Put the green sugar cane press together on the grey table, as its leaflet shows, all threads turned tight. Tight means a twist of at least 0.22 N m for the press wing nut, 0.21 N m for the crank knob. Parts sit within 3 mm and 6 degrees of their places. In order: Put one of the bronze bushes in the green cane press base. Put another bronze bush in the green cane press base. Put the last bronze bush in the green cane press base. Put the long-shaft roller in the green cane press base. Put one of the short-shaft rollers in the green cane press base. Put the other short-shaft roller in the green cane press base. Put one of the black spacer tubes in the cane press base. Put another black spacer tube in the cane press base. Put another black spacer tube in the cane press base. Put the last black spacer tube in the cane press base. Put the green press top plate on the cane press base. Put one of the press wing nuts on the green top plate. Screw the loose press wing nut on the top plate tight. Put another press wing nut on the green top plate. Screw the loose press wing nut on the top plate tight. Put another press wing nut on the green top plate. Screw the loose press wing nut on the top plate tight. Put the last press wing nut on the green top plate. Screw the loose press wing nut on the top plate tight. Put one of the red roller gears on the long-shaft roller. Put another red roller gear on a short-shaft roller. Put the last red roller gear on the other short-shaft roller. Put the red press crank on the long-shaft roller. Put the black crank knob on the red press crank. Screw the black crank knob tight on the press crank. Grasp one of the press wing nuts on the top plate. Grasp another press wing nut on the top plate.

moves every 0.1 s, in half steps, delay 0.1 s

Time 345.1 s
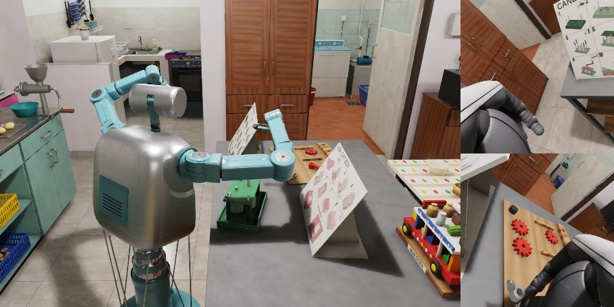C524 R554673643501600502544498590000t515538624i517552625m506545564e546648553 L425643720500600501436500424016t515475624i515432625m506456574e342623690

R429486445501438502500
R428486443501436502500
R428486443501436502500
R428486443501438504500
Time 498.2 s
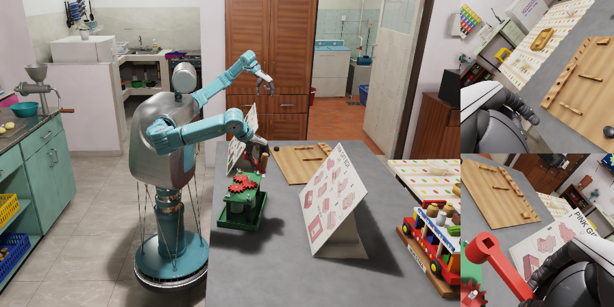C524 R524652567502600503588497547011t515532624i520559626m504558625e438628567 L550636755500600499403500522042t515492624i515414626m506456574e492628812

R523522469
R523534471
R513534480498502499500m499485493
R504524493
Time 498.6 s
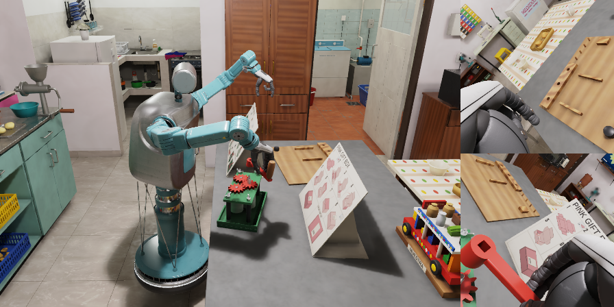C524 R529658560501600503588497547012t514532624i520558626m506559625e444629568 L550636755500600499403500522042t515492624i515414626m506456574e493628812

R499510498
R500502500500500500500
hold
R501498502m502486493
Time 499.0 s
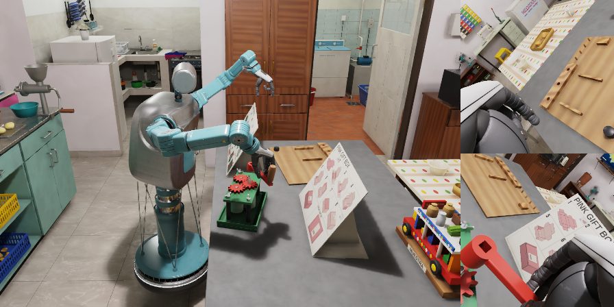C524 R529660560502600502588497547012t513532624i520558626m503559626e444631568 L550636755500600499403500522042t515492624i515414626m506456574e492628812

hold
hold
R499496502496496495500m499484492
R497496505493494489500
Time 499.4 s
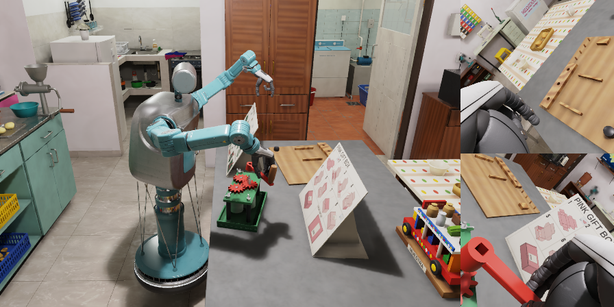C524 R529660560502600502588497547012t512532624i520558626m507559626e444631568 L550636755500600499403500522042t515492624i515414626m506456574e493628812

R495496505492492486500
R493496506489490484500
R495498505492492486500
R497498505495494491500
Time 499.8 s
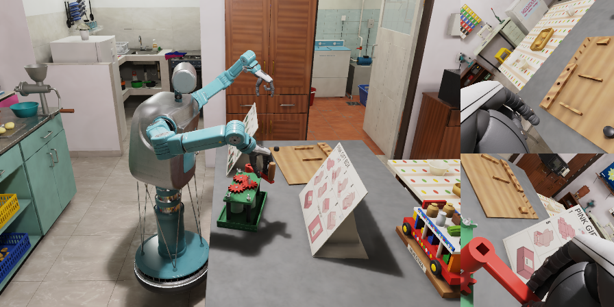C524 R528660561513599496584491553012t512532624i520558626m505559626e439633566 L550636755500600499403500522042t515492624i515414626m506456574e493628812

R499498502
hold
hold
R503502503
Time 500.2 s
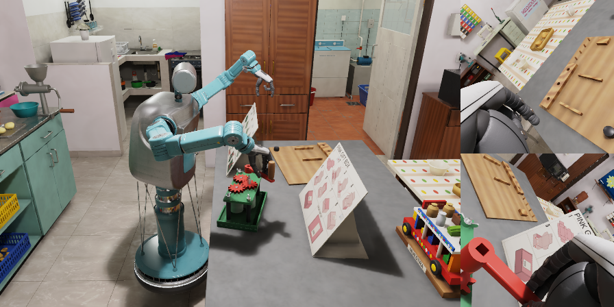C524 R528660561515599495583490555012t512532624i520558626m505559626e437633565 L550636755500600499403500522042t515492624i515414626m506456574e493628812

R507506504
R505508503
R502508501
R500508500
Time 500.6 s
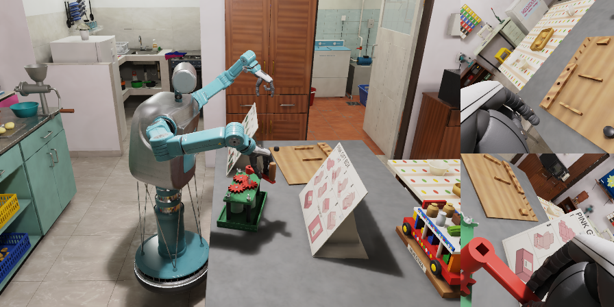C524 R529662562515599495583490555012t512532624i520558626m505559626e437634565 L550636755500600499403500522042t515492624i515414626m506456574e493628812

R500506500
R500504500
R498504501
R498506501
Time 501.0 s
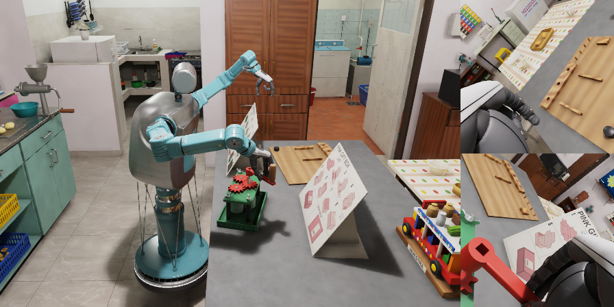C524 R530663562515599495583490555012t512532624i520558626m505559626e437635565 L550636755500600499403500522042t515492624i515414626m506456574e493628812

R500506500
R500506500t505533486m501485493
R500506500
R498504501
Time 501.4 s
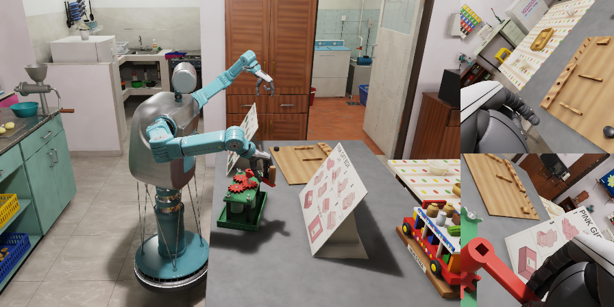C524 R529665562515599495583490555012t512532624i520558626m506559626e437635565 L550636755500600499403500522042t515492624i515414626m506456574e493628812

Rm499483491
hold
hold
Rt506534485i499480491m496482490
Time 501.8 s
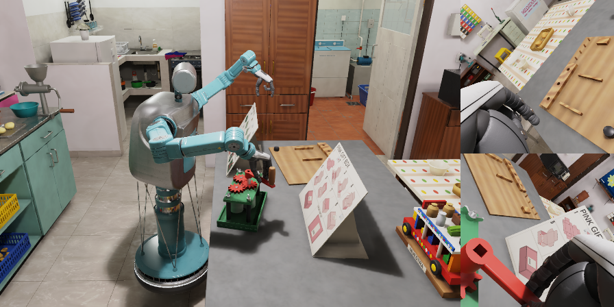C524 R529666562515599495583490555011t512531624i520557626m509558625e436636564 L550636755500600499403500522042t515492624i515414626m506456574e493628812

hold
R500498500498502501500i498482492
R498502499496512501500i496486494m498485492
R498504499496516501500m499486493
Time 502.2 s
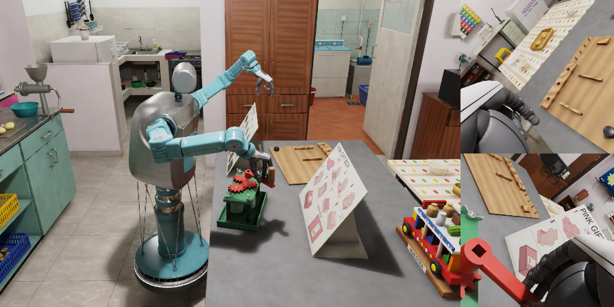C524 R529666561515599494584491553012t513530625i524556626m506558625e436636564 L550636755500600499403500522042t515492624i515414626m506456574e493628812

R502504501496510499500t506535485i497483493m500487494e492496500
R505504503496502499500i496484493m501488494
R501500504495500497500
R496498501495500497500m500486493
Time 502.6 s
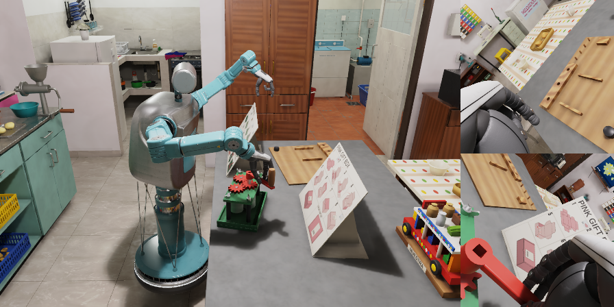C524 R530667562515598490587492548012t513531625i525556626m505559626e435635564 L550636755500600499403500522042t515492624i515414626m506456574e492628812

R491498498495500497500
R491498496495500497500
R491498498495500497500
R495498497
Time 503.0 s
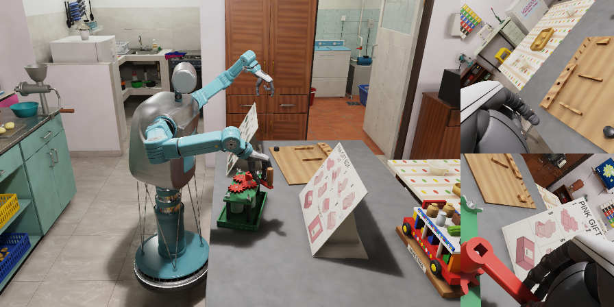C524 R528667561517598486587492548012t513531625i525557626m504558626e432636564 L550636755500600499403500522042t515492624i515414626m506456574e492628812

R502498499498500499500
R504498501
R507498504t506534484i496483492m501487493
R508498506
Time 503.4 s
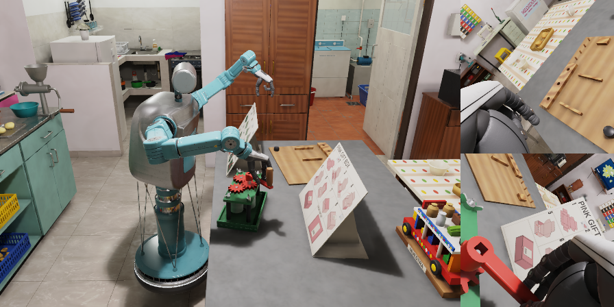C524 R529667561518597485587492548012t514531625i525557626m504558626e431636563 L550636755500600499403500522042t515492624i515414626m506456574e492628812

R504498505
Rt507534485i494485493m500485492
R496498499
R495498497
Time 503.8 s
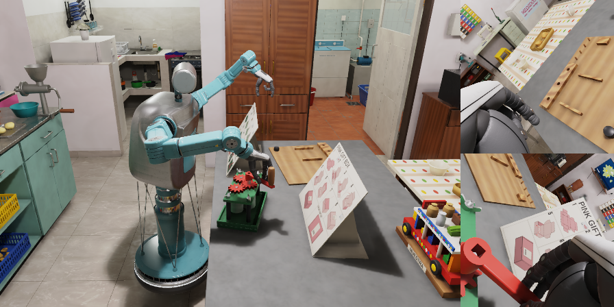C524 R529667562518597485587492548012t514531624i526557625m507559626e432636564 L550636755500600499403500522042t515492624i515414626m506456574e492628812

Ri495483492m498483491
R498498501
hold
hold
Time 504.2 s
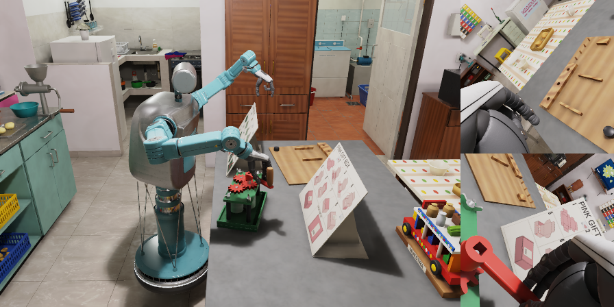C524 R529667561518597485587492548012t515531624i525557625m507558625e432636563 L550636755500600499403500522042t515492624i515414626m506456574e492628812

R500504500502500501500
R501512498505502503500
R501518498507502504500
R501518498507500504500
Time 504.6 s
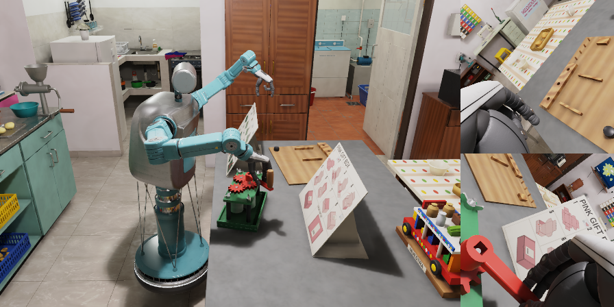C524 R529669561516598487588492547012t515531624i525557625m507558625e432636563 L550636755500600499403500522042t515492624i515414626m506456574e492628812

R500514500t507534485i495482493
R500512500
R498510501
R498508501
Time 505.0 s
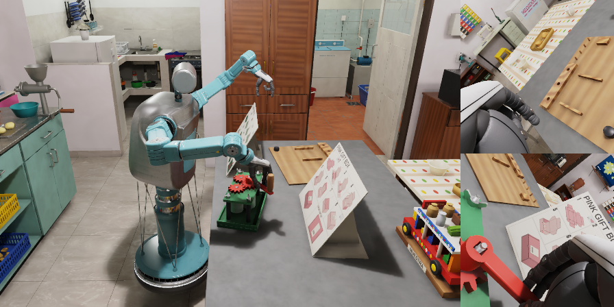C524 R529673561515598490588492548012t515531624i525557626m507558625e433637564 L550636755500600499403500522042t515492624i515414626m506456574e492628812

hold
hold
hold
R500500500t504518494i498490496m499492496
Rt501500500i500499500m500499500
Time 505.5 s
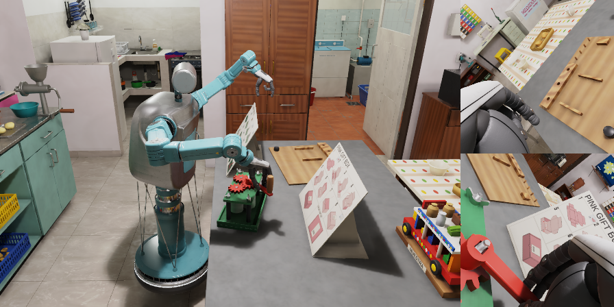C524 R529674561515598490588492548012t515531624i525557626m507558625e433638563 L550636755500600499403500522042t515492624i515414626m506456574e492628812

Rt500499500i500501500m500501500
Rt500499500i499502500m500502500
Rt500499500i499503500m500502500
Rt500498500i500503500m500503500
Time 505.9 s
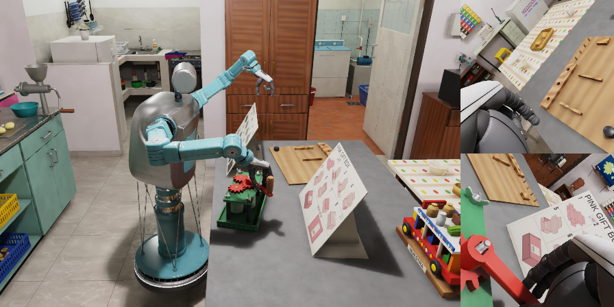C524 R529674561515598490588492547016t515528625i525558626m507560626e433638563 L550636755500600499403500522042t515492624i515414626m506456574e492628812

Rt500494499i500510499m500508499
Rt500492499i500512499m500511499
Rt500496500m499508500
Ri499505500
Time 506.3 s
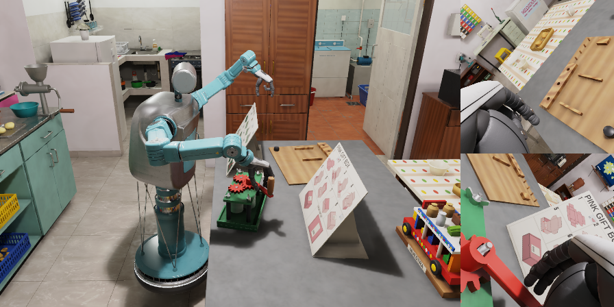C524 R529674561515598490588492547029t515523624i525567625m507567625e433638563 L550636755500600499403500522042t515492624i515414626m506456574e492628812

hold
hold
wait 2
R501480502 L499500504500510500500
R498460507501504502500 L498502509500520500500
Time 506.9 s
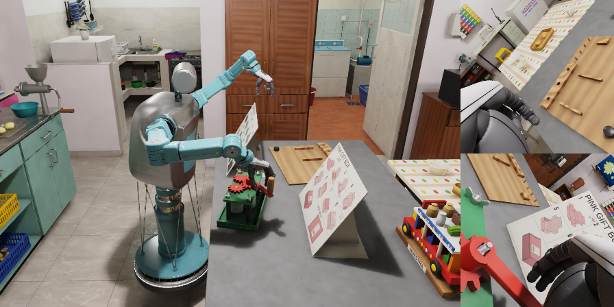C524 R529674561515598490588492547035t515522625i524572625m506571625e433638563 L550636755500600499403500522042t515492624i515414626m506456574e492628812

R489442522501514504500e491474505 L498502515500530500500
R480432541504526505500 L497502518500540500500
R466430565508540508500 L496504522500550500500
R458430582511550509500 L497504526500558500500
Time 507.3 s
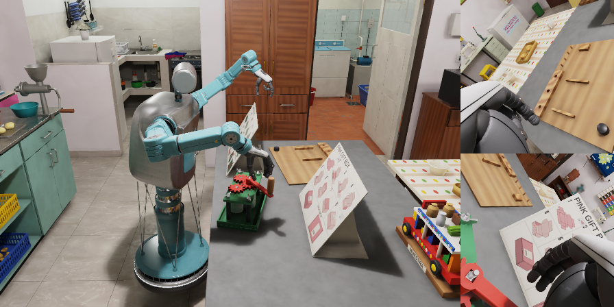C524 R526662565511599490592494538035t515522625i524572625m506571625e431633564 L549636758499600499410500543042t515492624i515414626m506456574e490631814

R456432587510556508500 L497504526500560500500
R457434585512556507500 L497504526500560500500
R462444573512546505500 L497504526500560500500
R470456558510536506500 L497504526500560500500
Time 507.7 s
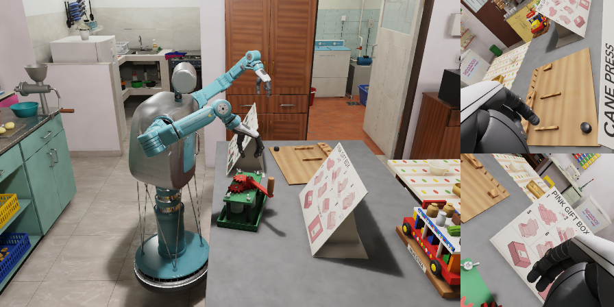C524 R517648584503600495600497500035t515522625i524572625m506571625e428628565 L548637764499600499436500577042t515492624i515414626m506456574e490633815

R480472539507526504500 L496504524499558498500
R488482524505516503500 L498504523501556498500e515494486
R495490512502508501500 L497502519502548499500e516490483
L496502516500538500500
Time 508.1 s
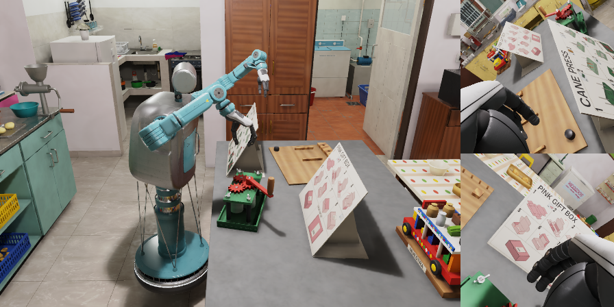C524 R512641593500600499598500479035t515522625i524572625m506571625e429623566 L547638769500600499475501597042t515492624i515414626m506456574e493633813

L499504511500528500500
R500500500 L500502508502518499500
hold
hold
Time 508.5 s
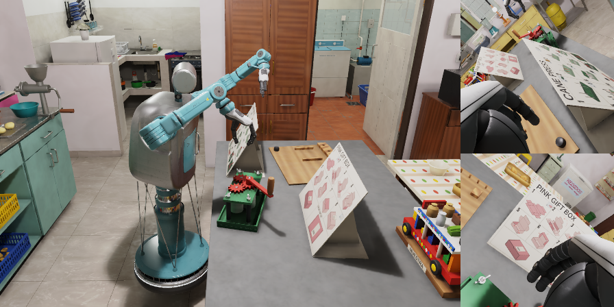C524 R511640594499600500598501478035t515522625i524572625m506571625e430622567 L547638772500600499497501600042t515492624i515414626m506456574e496633810

hold
hold
Lt500502500i501497500m500500504
Lt500508501i503491501m499496522
Lt500515500i505487500m498473543
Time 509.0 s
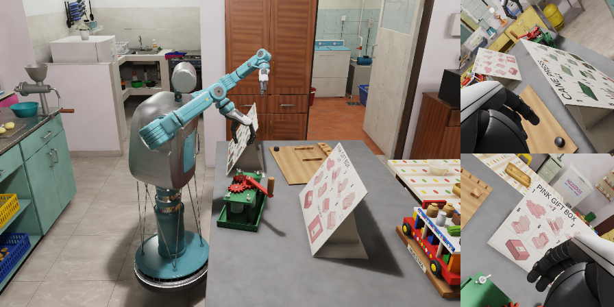C524 R511640594499600500598501478035t515522625i524572625m506571625e430622567 L547638772500600500498500600043t515493624i516413626m506457577e496632810

Lt500517499i506484498m499448545
Lt500513498i506489498m499447529
Lm502461509
Lm502480500
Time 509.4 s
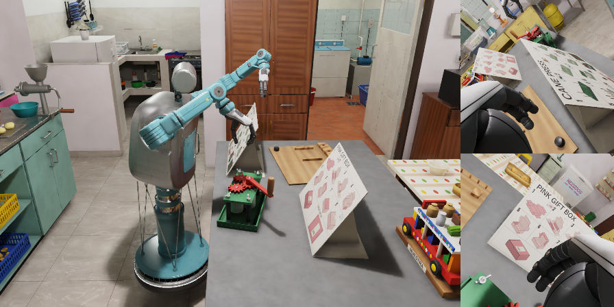C524 R511640593499600500598501478035t515522625i524572625m506571625e430622567 L547638772500600500498500600095t515511623i523395624m505407626e496632810

Lm502491499
B500500499
B499503492
B497509477
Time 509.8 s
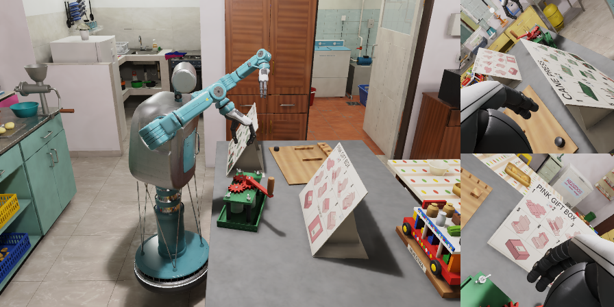C524 R511640593499600500597501478035t515522625i524572625m506571625e430622567 L547638771500600500498500600096t515512623i524394624m507394625e496632810

B495515461
B494521449
B493524440
B493526434
